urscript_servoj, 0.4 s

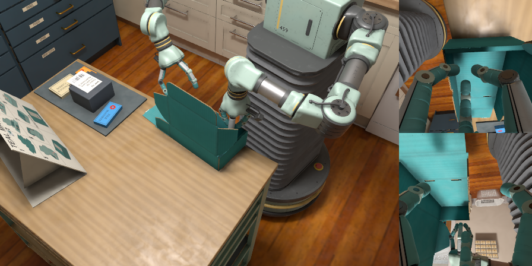R joints 76 59 -75 108 -95 82 50, 457 -195 115, -1 57 -82, -87 39 29, 119, tips 0 -68 147, 58 34 147, -58 34 147. L joints 83 22 -78 103 -136 121 69, 472 54 109, 0 -4 -100, 85 52 -2, 22, tips 0 19 146, 17 -10 147, -17 -9 146. Torso joints 315. Base. Camera 1103 551 1031, -44 -46 -77, -71 70 -1
servoj([1.3177, 1.0318, -1.3159, 1.8892, -1.6587, 1.4284, 0.8678]) # right
rq_move(41) # right
set_thumb([0.000, -0.068, 0.147]) # right
set_index([0.058, 0.034, 0.147]) # right
set_middle([-0.058, 0.034, 0.147]) # right
servoj([1.4428, 0.3863, -1.3663, 1.7909, -2.3777, 2.1196, 1.2025]) # left
rq_move(215) # left
set_thumb([0.000, 0.019, 0.146]) # left
set_index([0.017, -0.010, 0.147]) # left
set_middle([-0.017, -0.009, 0.146]) # left
set_torso([0.315])
set_base([0.000, 0.000, 0.0000])

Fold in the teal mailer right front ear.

servoj([1.3183, 1.0320, -1.3166, 1.8902, -1.6595, 1.4299, 0.8689]) # right
set_thumb([0.000, -0.068, 0.146]) # right
set_middle([-0.059, 0.034, 0.147]) # right
servoj([1.3509, 0.2936, -1.4428, 1.5521, -2.4393, 1.9850, 1.1237]) # left
rq_move(214) # left
set_index([0.017, -0.010, 0.146]) # left
set_base([0.000, 0.000, -0.0001])
